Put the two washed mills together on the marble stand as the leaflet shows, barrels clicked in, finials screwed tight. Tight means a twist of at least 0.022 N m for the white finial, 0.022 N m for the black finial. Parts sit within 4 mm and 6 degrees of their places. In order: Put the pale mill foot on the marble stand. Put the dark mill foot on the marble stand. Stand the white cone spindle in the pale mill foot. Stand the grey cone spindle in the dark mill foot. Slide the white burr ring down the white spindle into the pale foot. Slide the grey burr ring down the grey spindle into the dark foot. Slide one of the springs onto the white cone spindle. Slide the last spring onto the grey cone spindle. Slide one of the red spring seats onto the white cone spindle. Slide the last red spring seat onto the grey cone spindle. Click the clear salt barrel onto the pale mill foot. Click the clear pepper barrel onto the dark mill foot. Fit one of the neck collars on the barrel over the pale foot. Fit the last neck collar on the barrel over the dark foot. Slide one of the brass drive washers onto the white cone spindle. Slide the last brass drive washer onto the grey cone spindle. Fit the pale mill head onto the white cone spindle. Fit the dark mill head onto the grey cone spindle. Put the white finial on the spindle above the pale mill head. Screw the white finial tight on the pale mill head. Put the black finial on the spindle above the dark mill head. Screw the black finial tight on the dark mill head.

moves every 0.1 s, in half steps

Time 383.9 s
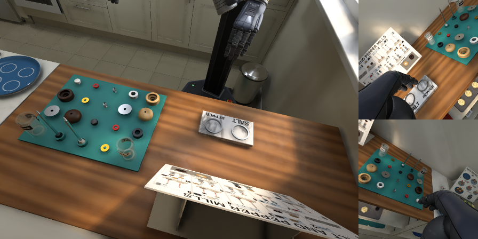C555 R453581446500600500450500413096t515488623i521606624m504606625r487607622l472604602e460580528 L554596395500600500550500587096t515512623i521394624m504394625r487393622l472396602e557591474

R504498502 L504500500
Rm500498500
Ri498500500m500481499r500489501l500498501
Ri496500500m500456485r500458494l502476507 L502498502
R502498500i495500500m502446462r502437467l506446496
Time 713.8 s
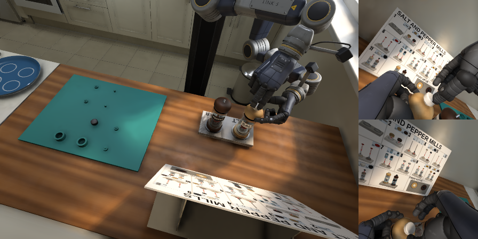C555 R568603340500600500430500429034t515522625i524571625m507572626r490540564l478539560e527567408 L570618340402521500500500600033t514486624i515421625m506455563r490457556l478458551e597625439

R498478504r500500502
R498492504
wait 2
Ri500501501
Rt499496501i499507502m499495497
Rt500485501i497518502m498482485
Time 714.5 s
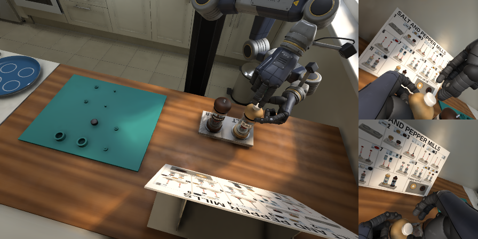C555 R568601340500600500430500429036t515521625i524573626m507570625r490540566l478539560e527566408 L570618340402521500500500600033t515487624i515421625m506455563r490457556l478458551e597625439

Rt500474500i494527499m499473465
Rt500472498i494526497m500481462
Rt500481497i495516496m501492469
Rm501498486
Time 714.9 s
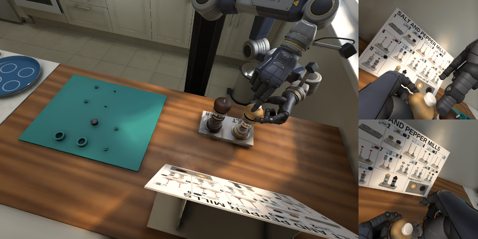C555 R568601340500600500430500429068t515491624i517604624m506544582r490540566l478539560e527566408 L570618340402521500500500600033t515487624i515421625m506455563r490457556l478458551e597625439

Rm501499494
Rm500500497
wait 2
Rm500500499
hold
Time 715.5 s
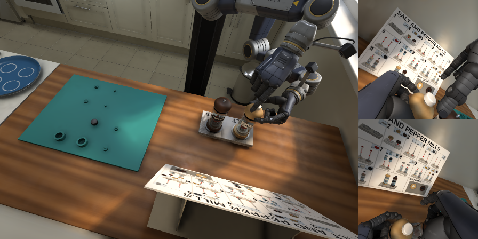C555 R568601340500600500430500429071t515488623i516606623m506543574r490540566l478539560e527566408 L570618340402521500500500600033t515487624i515421625m506455563r490457556l478458551e597625439

Re498492496
Re492486492
R498498502e490482490
Re490480490
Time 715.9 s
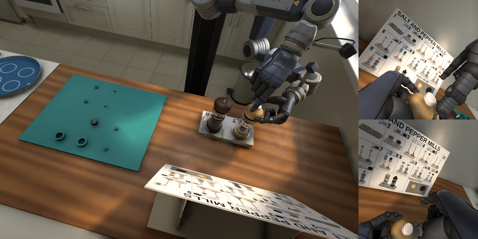C555 R568602340500600500430500429071t515488623i516606623m506543574r490540566l478539560e525564406 L570618340402521500500500600033t515487625i515421625m506455563r490457556l478458551e597625439

Re492482492
Re492484494
Re492478492
hold
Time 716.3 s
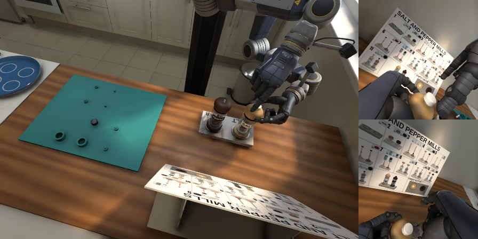C555 R568601340500600500430500429071t515488623i516606623m506543574r490540566l478539560e523560404 L570618340402521500500500600033t515487625i515421625m506455563r490457556l478458551e597625439

Re496488498
hold
hold
hold
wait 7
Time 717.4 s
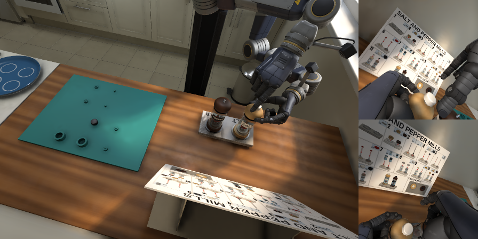C555 R568601340500600500430500429071t515488623i516606623m506543574r490540566l478539560e522558404 L570618340402521500499500600033t515487625i515421625m506455563r490457556l478458551e596625439

R486482504 Lt501477496i503523496
R468470506 Lt500492499i501508499
R438480506 L498498502t500501500i500499500
R414500507t500509501i499490502 L498498502t500502500i499498500
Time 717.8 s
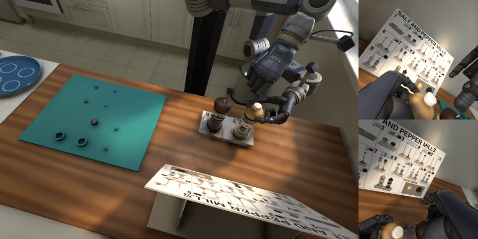C555 R561597340500600500430500428071t515488623i516606623m506543574r490540566l478539560e514560400 L570618340402521500499500600035t515488624i515420625m506455563r490457556l478458551e596625439

R400516507t500517501i499481502e396536475 L504496502t500503500i500497500
R396526507t500515501i500483501 L512494502t500504500i500496500
R396530509496502496500t500513500i500488500 L518492502t500511500i500489500m500501505r500501502l500501501
R396530511492502494500t500514500i500488500 L522494504t500511500i500489500m500502507r500502506l501502505
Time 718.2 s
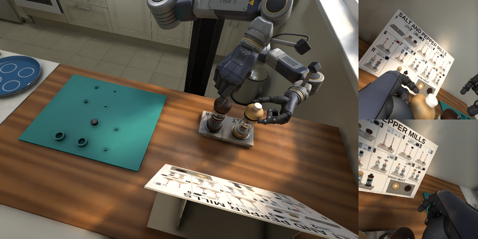C555 R542602341501600500430500429046t515504624i515587625m506543574r490540566l478539560e490570397 L571617339402521500499500600041t515492625i515415626m506455563r490457556l478458551e597625438

R396530511490502492500t500513500i500487500 L526492504m500501507r500501504l500501504
R396530511490502490500t500507500i500493500e392546531 L526490502498502496500t500502500m500500506l500501503
R396530509490502490500t500503500i500496500m500500499r500500499l500500499e396542541 L526488502492504484500r500500502l500500502
R394530509488504490500t500499500i500497500m500501500r499500500l501500500e402544553 L524488502488506472500m500499503
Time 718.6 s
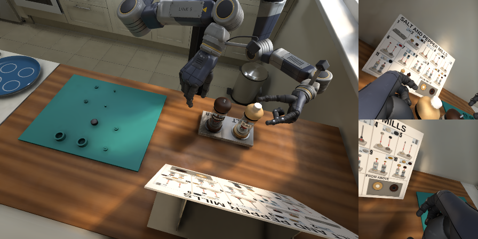C555 R517609342509599491428500430026t515518624i515575625m506543574r490540566l478539559e467581404 L578616340403526500501502600055t515501625i515406626m506457573r490459561l478460556e600624436

R394530511488504490500t500503500e408544563 L524484502486508468500r500500502l501500502e532490482
R394530511490502490500t500502500m500500501r500500501e415544571 L524482500486508468500m500500501r500500502e534490482
R396530509490502490500t501507499i501494499m500500499r500500499l500500499e425542577 L522480502486508466500r500500502l500500502
R396530509488504490500t500501500i500498500m500500501r501500500l499500500e433540584 L518480502486506466500r500500502
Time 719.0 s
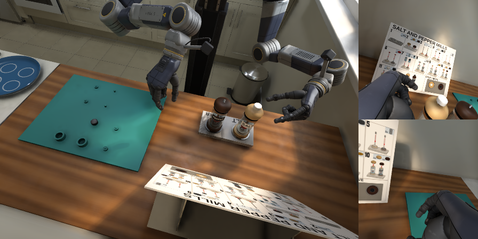C555 R497615343515597483427500432023t515520624i515572625m506544574r490540566l479539560e448590419 L583614340411546502507510599055t515501625i515406626m506456574r490459564l479460558e607622432

R394532509488504490500t500505499i500495499m500500499r500500499l500500499e443536590 L518478500484506468500
R394532509488502490500t499499500i499503500m500500501r500500501l500500501e453534594 L518474500484508468500r500501501l501501501
R394530511488502490500t500499500e463532592 L514472500486508466500
R396530511488504490500e473528588 L512472500486508468500
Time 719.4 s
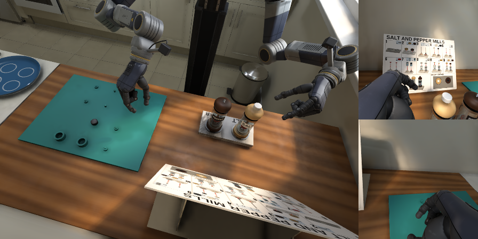C555 R471623345523593473426499433020t515522624i515571625m506544574r490540566l478539560e437598439 L588609339428569499517518597055t515501625i515406626m506457574r490460566l479461560e612620427

R396532509488504490500e483524582 L510470500486508468500
R396532509490504490500e489520574 L508470502486506468500
R396532509492502492500e492512562 L506470500486506468500
R398532509492502494500e492504548 L504470500486508468500
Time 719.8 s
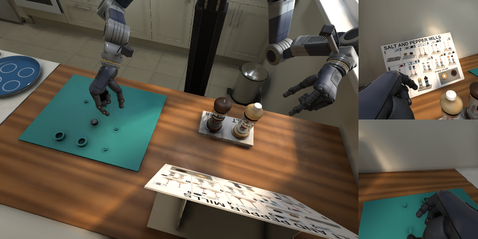C555 R449630346530589466424500435021t515521624i515572625m506544574r490540566l478539560e434602456 L591603339447585495527523593055t515501625i515406626m506457574r490460566l479461560e618616423

R402536507e492498534 L504470500486508468500
R414540505e492496520 L504472500486508468500
R438542506e496498512 L504474500486506470500
R464542504 L504476502488506474500
